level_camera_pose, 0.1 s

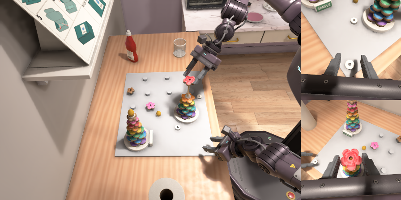R 122 611 613, -58 71 -40, -57 -1 82, 49. L 185 791 404, -53 70 48, 67 0 74, 44. Camera 856, -6 77 64, 100 7 0
R530653403442571460443499582049 L546698351447570548567500574044

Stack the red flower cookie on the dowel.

R530653400441571461444499583045 L546698351448570548567500574044
